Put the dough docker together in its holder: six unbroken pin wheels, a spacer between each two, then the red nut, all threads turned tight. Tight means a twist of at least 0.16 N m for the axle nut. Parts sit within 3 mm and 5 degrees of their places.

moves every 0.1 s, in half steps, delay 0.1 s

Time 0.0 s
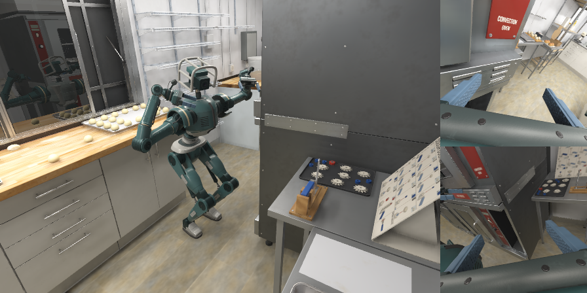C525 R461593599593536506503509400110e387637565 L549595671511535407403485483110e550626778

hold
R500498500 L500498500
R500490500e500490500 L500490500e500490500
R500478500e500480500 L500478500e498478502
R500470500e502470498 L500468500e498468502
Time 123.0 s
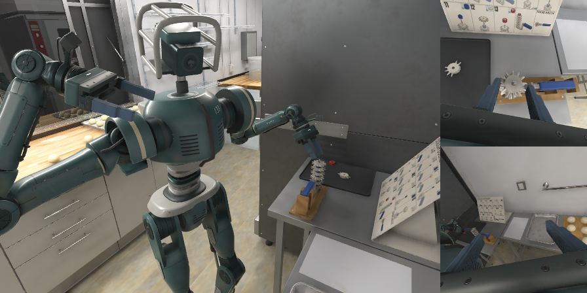C525 R457536375593536493489509401110e379580351 L598630492541579455425500434045e517623547

L543520563500468502500
L555538563500464502500
L558544562500464500500
L557544564500464500500
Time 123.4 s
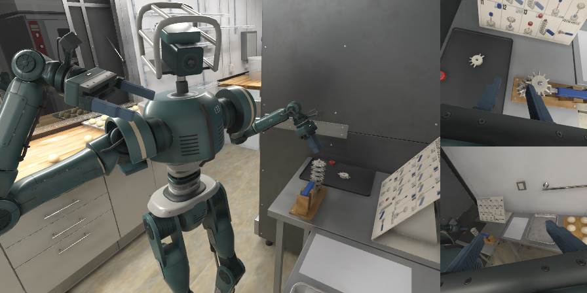C525 R457536375593536493489509401110e379580351 L605632506548580464441499420045e516624547

L557544564500464500500
L559544566502462500500
L559544566502462500500
L557544564500464500500
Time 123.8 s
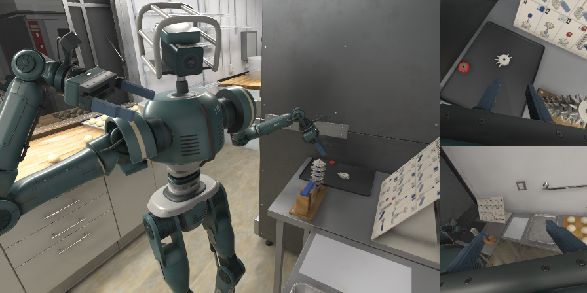C525 R457536375593536493489509401110e379580351 L618642519556580478464500407045e519626545

L557544564500464500500
L557544566502462500500e536512480
L555544563502464500500
L554542561500464500500
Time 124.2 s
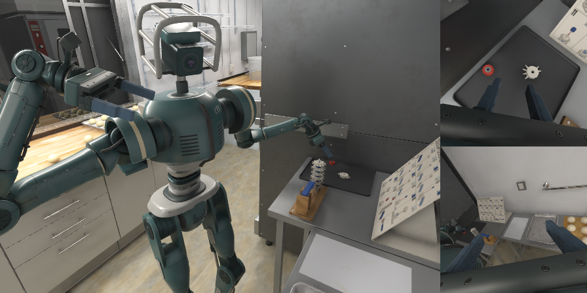C525 R457536375593536493489509401110e379580351 L631652535559580496494500400045e527628541

L550540558500466500500
L540530546500474500500
L529520532502482500500
L515510517502490500500
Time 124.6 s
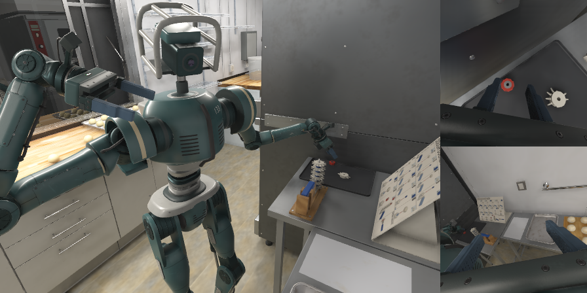C525 R458536375593536493489509401110e379580351 L641660546558581508515500401045e535628538

hold
hold
hold
L500516498
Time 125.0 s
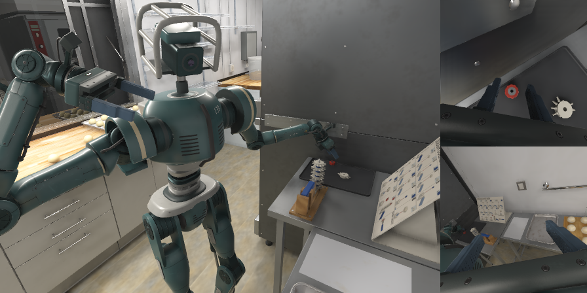C525 R457536375593536493489509401110e379580351 L642661547558581511518501402045e536628538

L503530496
L502532498
L500526498
L500522498
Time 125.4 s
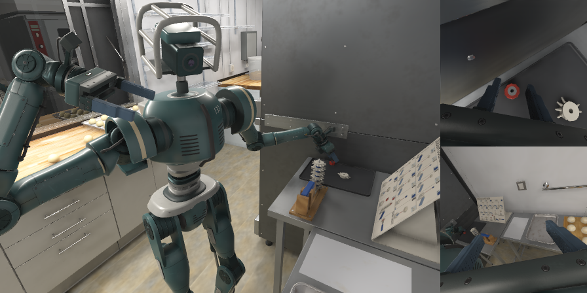C525 R458536375593536493489509401110e379580351 L642666547558581511518501402045e536629537

L500520500
L500512500
hold
hold
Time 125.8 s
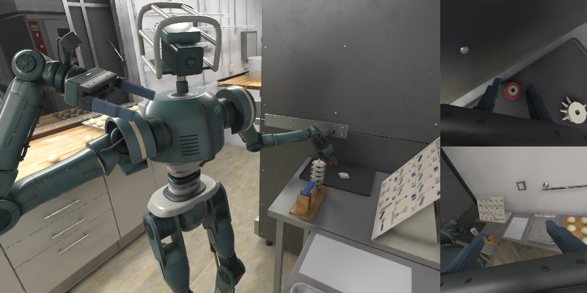C525 R457536375593536493489509401110e379580351 L642670547558581511517501402045e536630536

L500500500500500500460
L500500500500500500460
L500500500500500500460
hold
hold
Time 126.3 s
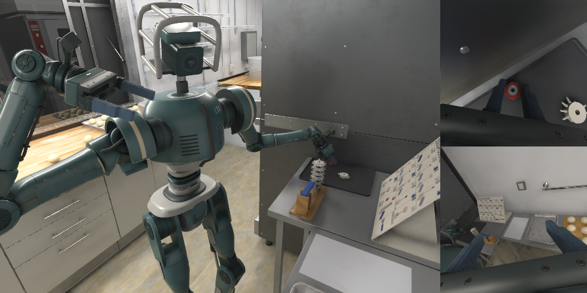C525 R457536375593536493489509401110e379580351 L642670547558581511517501402028e536630536

hold
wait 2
L498474498
L493448493500502500500
L483434472500514500500e487494514
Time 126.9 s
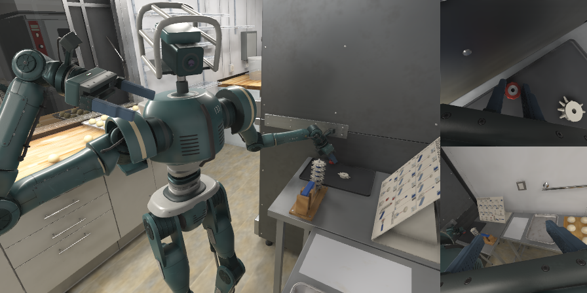C525 R458536375593536493489509401110e379580351 L642666546558581511517501402027e535630536

L468434451500526500500
L457438437500534500500
L452444430500538500500
L449446425500540500500
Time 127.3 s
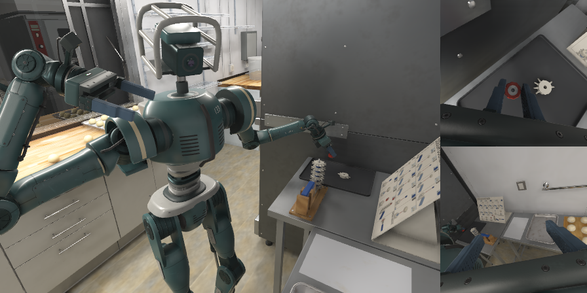C525 R457536375593536493489509401110e379580351 L634652536559581500498501400027e531628540

L449446425500538500500
L449446425500538502500
L449444425498540502500
L447444423498540500500
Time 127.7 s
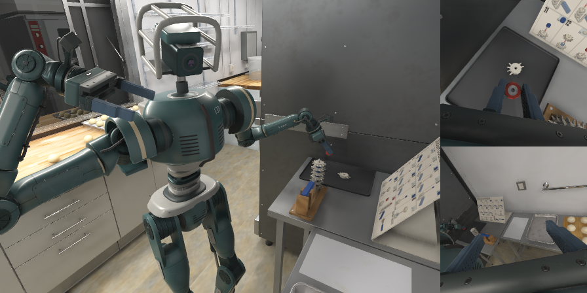C525 R457536375593536493489509401110e379580351 L624641520556581483471501404027e525626544

L447446425500540500500
L447448425500540500500
L445452425500540500500
L443466422500538500500
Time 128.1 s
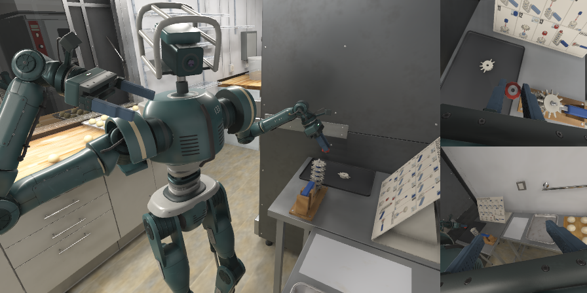C525 R457536375593536493489509401110e379580351 L612629504550581468445501417027e525623546

L445480425500536500500
L457492439498530502500
L469500458498520502500
L482506476500512500500
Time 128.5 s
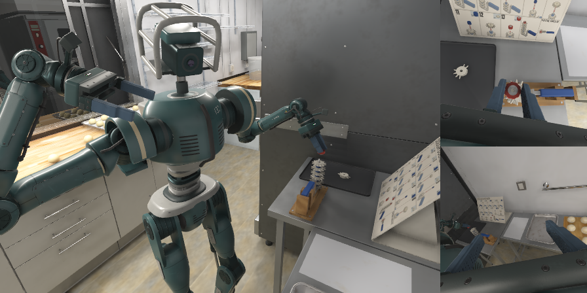C525 R457536375593536493489509401110e379580351 L601626489540581456426500433027e526622547

L492510488
L497512495
L500510498
hold
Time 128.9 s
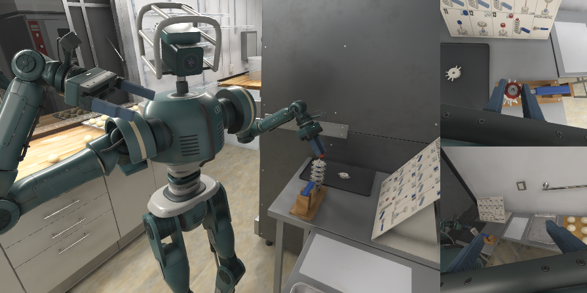C525 R457536375593536493489509401110e379580351 L600628488539581456424501434027e525623547

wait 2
L500502502
L500504502
L500508500
L500510500
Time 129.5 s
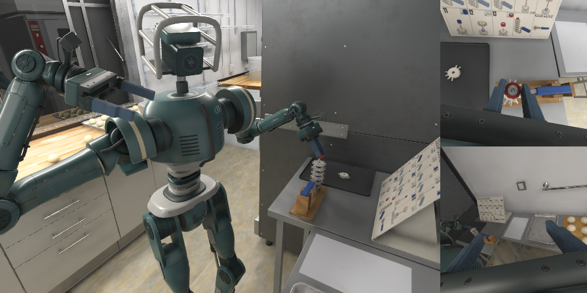C525 R457536375593536493489509401110e379580351 L600628488539581456424501434027e525623547

L500512500
L500512500
L500512500
L500512500
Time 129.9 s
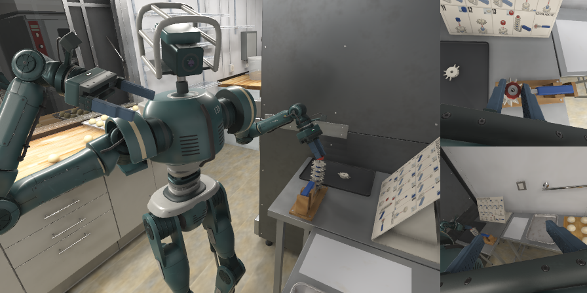C525 R457536375593536493489509401110e379580351 L600631488539581456424501434027e523624546

L500510500
L500510500
L500500500
hold
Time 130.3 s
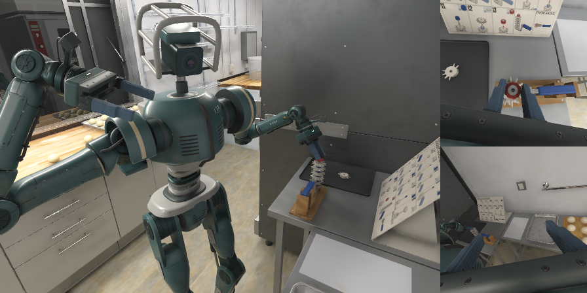C525 R457536375593536493489509401110e379580351 L600632488539580456425501434027e522624546

hold
hold
hold
hold
L500500500500500500512
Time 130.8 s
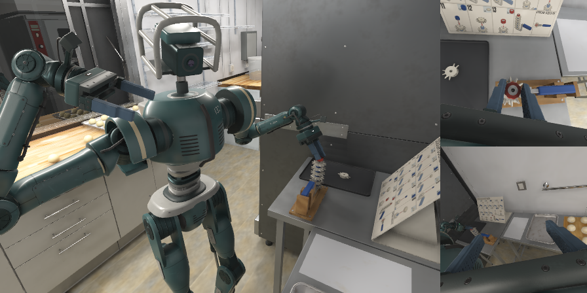C525 R457536375593536493489509401110e379580351 L600632488539581456424501434027e522624546

hold
hold
hold
L502500500503494505505
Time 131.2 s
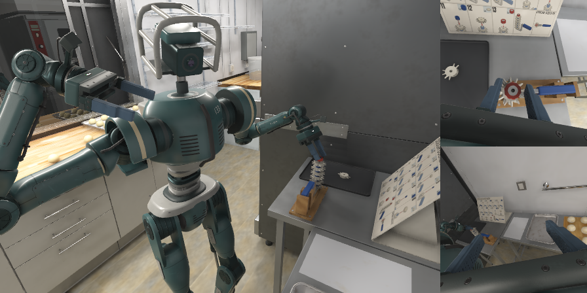C525 R457536375593536493489509401110e379580351 L600632488539581456425501434039e522624546

L502502500508484510500
L502504500512476514500
L500504502513472517500
L500504502513472517500
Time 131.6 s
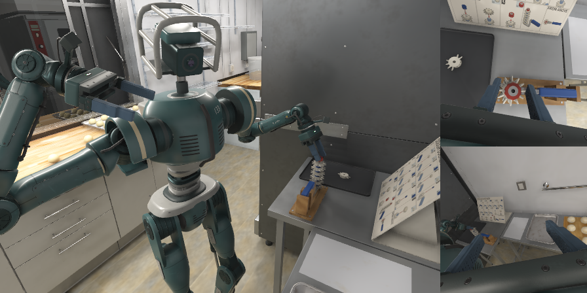C525 R457536375593536493489509401110e379580351 L600633488537586466434499425044e527622547

L500504502513472517500
L500504502513472519500
L500504502511472518500
L500504502509472518500e546460507
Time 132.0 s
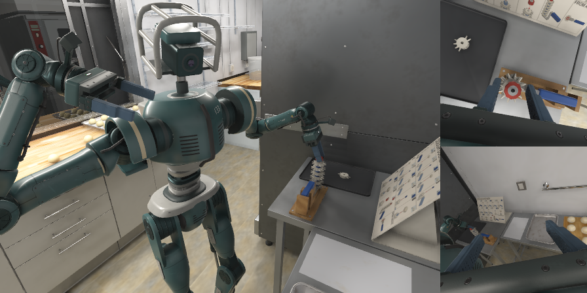C525 R457536375593536493489509401110e379580351 L600633488531593482451500413044e536617547

L498502502508472520500e546446513
L498502502508472522500e545444510
L498502502506472522500e542446506
L498504500504472521500e536450505
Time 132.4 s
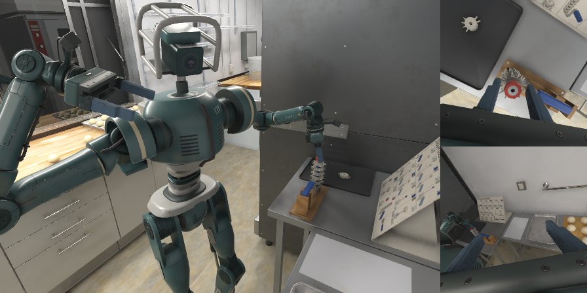C525 R457536375593536493489509401110e379580351 L600634489520598494471500404044e546608549

L496504499504472521500
L496502501504472521500e529472495
L498502502502472521500
L498502500501478516500
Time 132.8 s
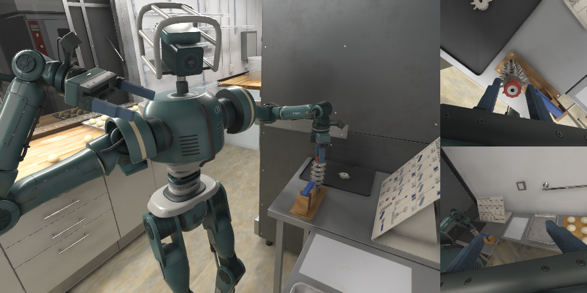C525 R457536375593536493489509401110e379580351 L599635489505600500492500400044e553599549

hold
hold
hold
L498500502500500500491
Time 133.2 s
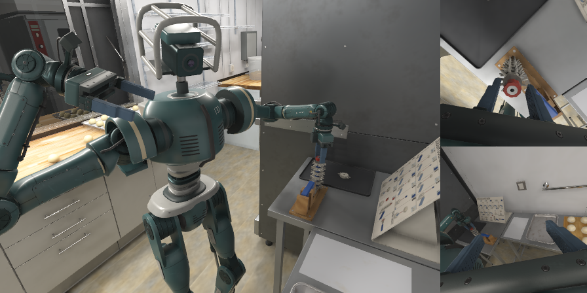C525 R457536375593536493489509401110e379580351 L599635489500600500499500400044e556597548

L497500504500500500460
L498500502500500500461
hold
hold
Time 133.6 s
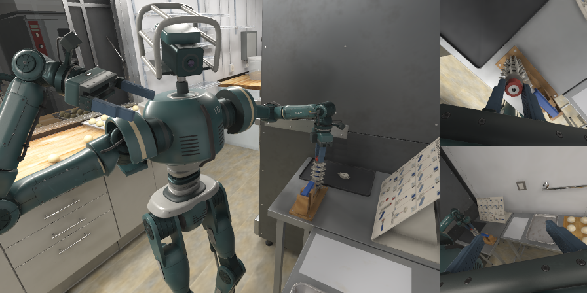C525 R457536375593536493489509401110e379580351 L599635489500600500499500400028e555598548

L500500500
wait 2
L500500500500546500500
L500500500500594498500
L500500500498612498500
L500500500498612500500
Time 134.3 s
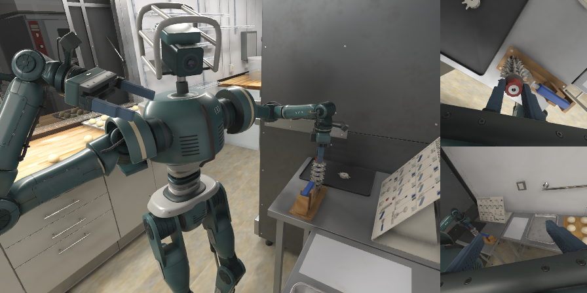C525 R457536375593536493489509401110e379580351 L599635489500600500466500406028e555597548

L500500500500612500500e501486504
L500500498500612498500
L500500498498612498500
L500500500498614500500
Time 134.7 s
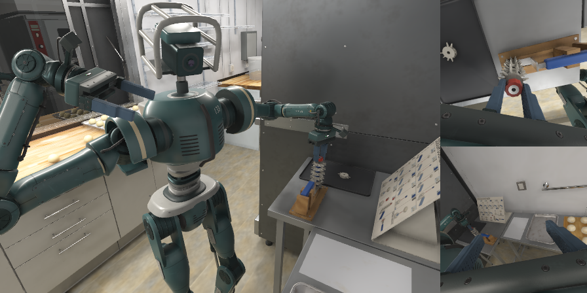C525 R458536375593536493489509401110e379580351 L599635489500600500408500461028e556595549

L500500500500614498500e502488502
L500500500500614498500
L500500500500614500500
L500500500500612500500
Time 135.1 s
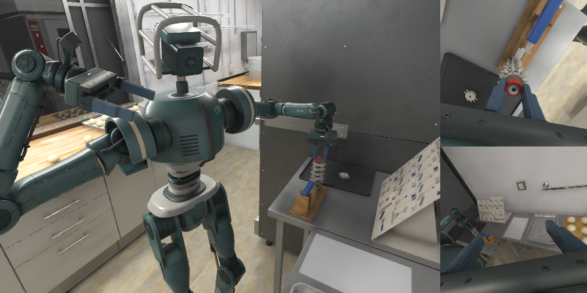C525 R457536375593536493489509401110e379580351 L599635490500600500410500543028e556593549

L500500500498612498500
L500500500498612498500e497490506
L500500500500612500500
L500500498500614500500
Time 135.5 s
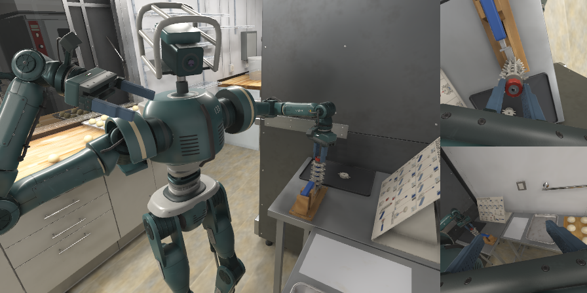C525 R457536375593536493489509401110e379580351 L598635490500600500471500596028e556592550

L500500498498614500500
L500500500498606500500
L500500500498566500500
L500500500498524500500
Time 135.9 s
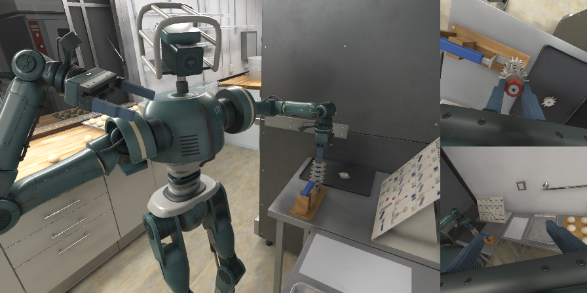C525 R457536375593536493489509401110e379580351 L599635489500600501550499586028e556591550

hold
hold
L500500500500500500510
L500500500500500500508
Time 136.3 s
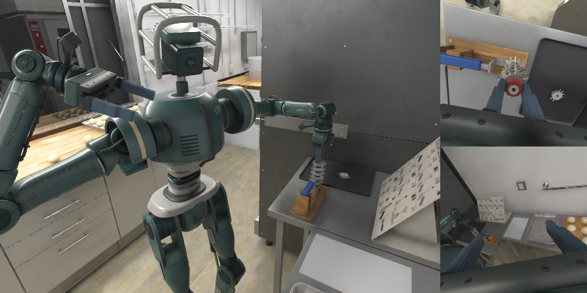C525 R457536375593536493489509401110e379580351 L599635489500600501559499581031e556591550

hold
hold
L500500500498492500500
L500500500500454500500
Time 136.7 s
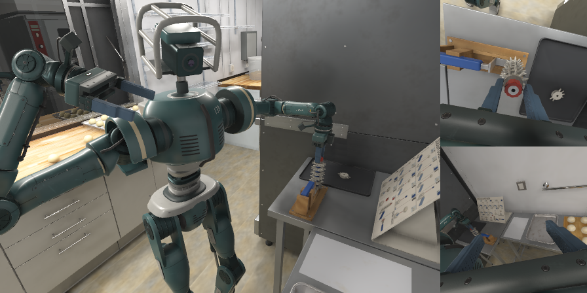C525 R457536375593536493489509401110e379580351 L599635490500600500557500582036e556591550

L500500500500412502500e502498498
L500500500500392502500
L500500500500388500500
L500500500500388500500
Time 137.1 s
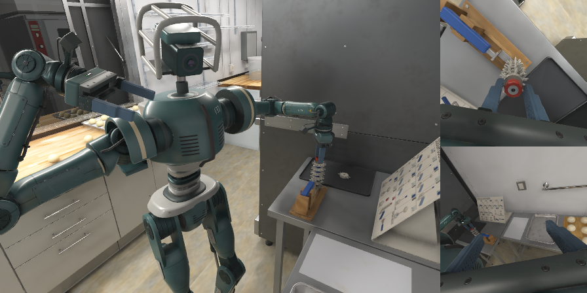C525 R457536375593536493489509401110e379580351 L599635490500600500499500600036e556591550

L500500500500388502500
L500500500500388502500e500502500
L500500500500388502500
L500500500500388500500
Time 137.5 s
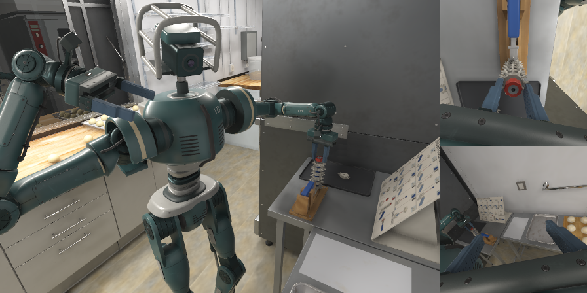C525 R458536375593536493489509401110e379580351 L599635490500600500426500567036e556592550

L500500500500388500500
L498500500500388502500
L500500500500388502500
L500500500500386502500e500502498
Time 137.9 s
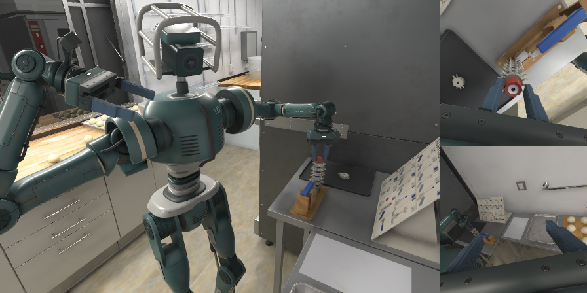C525 R457536375593536493489509401110e379580351 L598635489499600500402499480036e555595549

L500500500500386500500
L500500500502388500500
L500500500500388502500
L500500500500388502500
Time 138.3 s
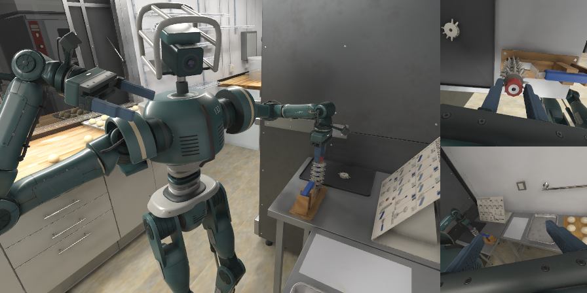C525 R457536375593536493489509401110e379580351 L598635489500600500440500420036e555596549

L500500500500388502500e500502498
L500500500500388500500e502486502
L500500500500388500500
L500500500500388502500
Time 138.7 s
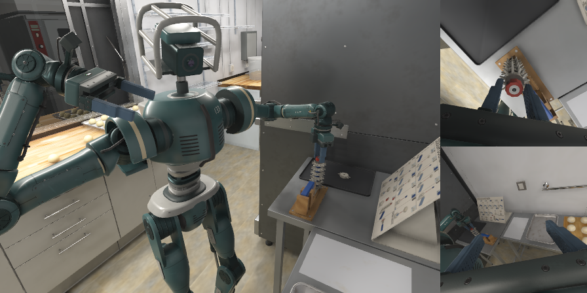C525 R457536375593536493489509401110e379580351 L598635490501600500529499404036e555596549

L500500500500388502500
L500500500502388502500e503504496
L500500500500388502500e504486501
L500500500500388500500
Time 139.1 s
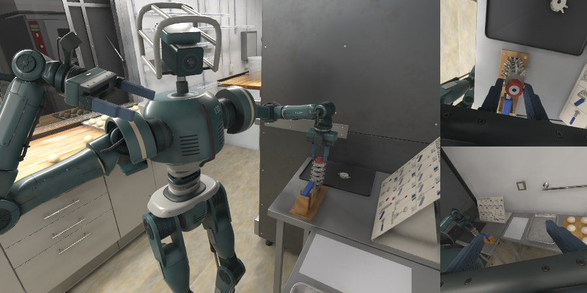C525 R457536375593536493489509401110e379580351 L598635489500600500590500457036e555597549

L500500500500396500500e502496498
L500500500500434502500
L500500500500474502500
L500500500500496500500
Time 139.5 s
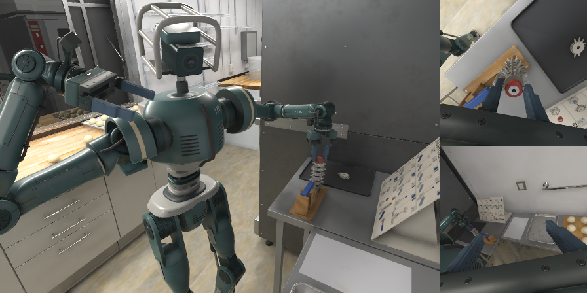C525 R457536375593536493489509401110e379580351 L599635490500600500600500506036e555596549

L500500500500500500463
hold
hold
hold
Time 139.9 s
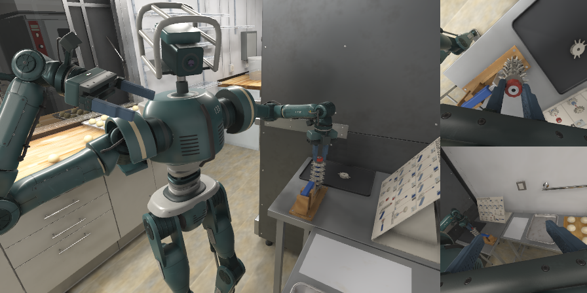C525 R457536375593536493489509401110e379580351 L599635489500600500600500507028e555596549

hold
hold
L500500500500548500500
L500500500500594498500
L500500500500612498500
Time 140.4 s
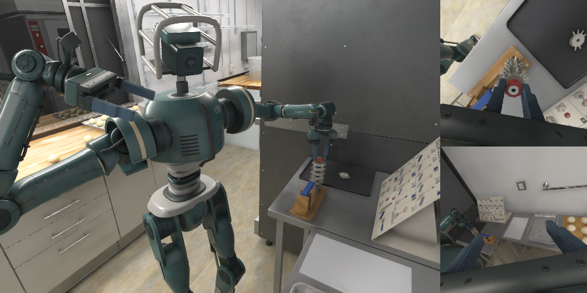C525 R457536375593536493489509401110e379580351 L599635489500600500599500483027e555596549

L500500498500612498500e501488504
L500500498500612498500
L500500500498614498500
L500500500498614498500
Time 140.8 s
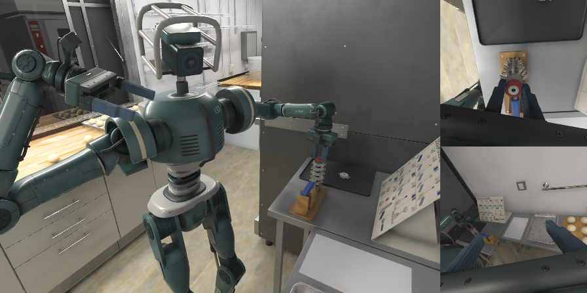C525 R458536375593536493489509401110e379580351 L599635490500600500554500416027e556594549

L500500498498612498500e499488504
L500500498498612498500
L500500498498612500500
L500500498498614500500
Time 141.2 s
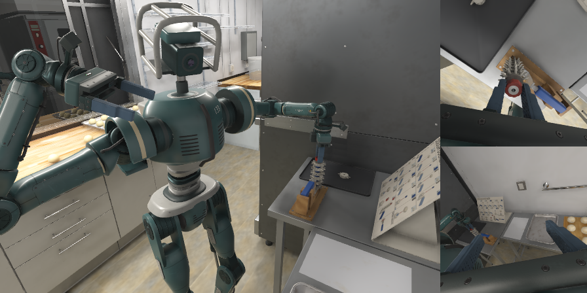C525 R457536375593536493489509401110e379580351 L598635490500600501464500407027e556592550

L500500500498614500500
L500500500498612500500e500494502
L500500500498612500500
L500500500498614500500
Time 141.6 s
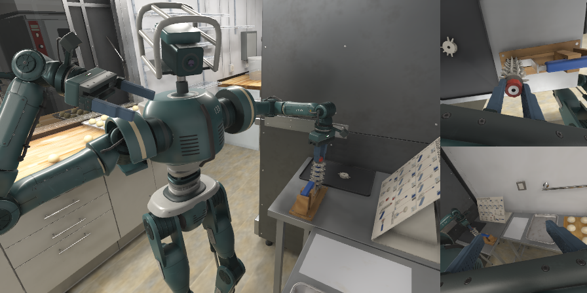C525 R457536375593536493489509401110e379580351 L599635489500600501407500464027e556591550

L500500500498614500500e497494504
L500500500498612500500
L500500500498612500500e498510498
L500500500500612500500
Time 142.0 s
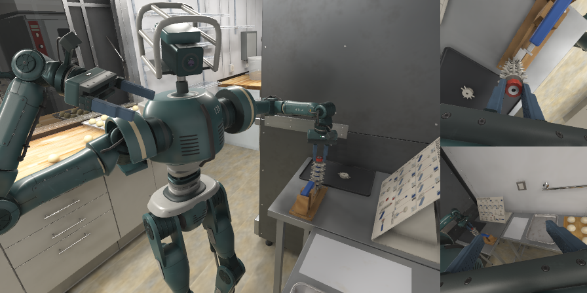C525 R457536375593536493489509401110e379580351 L599635490500600500411500545027e556591550

L500500500500614500500
L500500500500614500500
L500500500498612500500
L500500500498612500500
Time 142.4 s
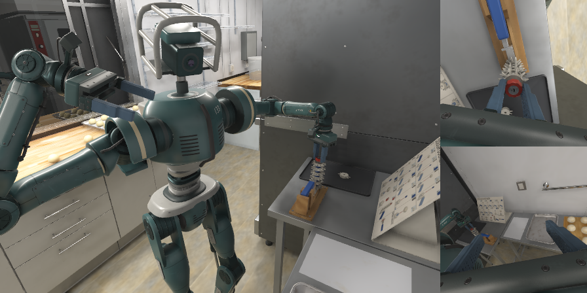C525 R457536375593536493489509401110e379580351 L599635489500600501464499593027e556591550

L500500500500614500500e499492504
L500500500500614500500
L500500500500606500500
L500500500500566500500
